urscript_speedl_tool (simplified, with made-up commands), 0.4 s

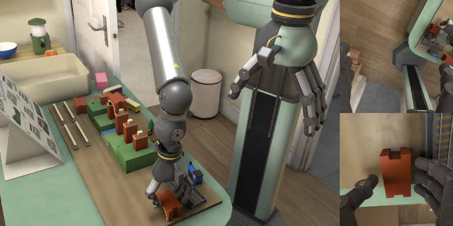R 12 670 641, 0 100 0, 87 0 49, 54, tips 0 -37 145, 23 35 147, 0 35 146, -23 35 147. L 183 285 490, 0 100 0, -76 0 65, 126, tips 0 76 145, 23 -74 147, 0 -74 147, -23 -74 147. Base. Camera 729, 1 53 85, 100 -2 0

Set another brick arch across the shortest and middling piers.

right: speedl(in_tool([0.001, 0.000, 0.012, 0.00, 0.00, 0.00]), a=5)
right: rq_move(151)
right: set_thumb([0.000, 0.005, 0.000])
right: set_index([0.000, -0.005, 0.000])
right: set_middle([0.000, -0.004, -0.001])
right: set_ring([0.000, -0.005, 0.000])
left: speedl(in_tool([0.000, 0.000, 0.000, 0.00, 0.00, 0.00]), a=5)
left: rq_move(0)
left: set_thumb([0.000, 0.000, 0.000])
left: set_index([0.000, 0.000, 0.000])
left: set_middle([0.000, 0.000, 0.000])
left: set_ring([0.000, 0.000, 0.000])
set_base([0.000, 0.000, 0.000])
